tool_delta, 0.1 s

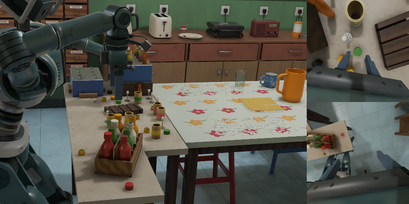R -88 410 1193, 0 100 0, 20 0 -98, 110. L -151 782 2201, 10 99 -2, -13 -1 -99, 44. Base. Camera 838, 2 35 94, 100 -5 0

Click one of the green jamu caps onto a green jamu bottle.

R500500500 L500500503500500500500 B500500500
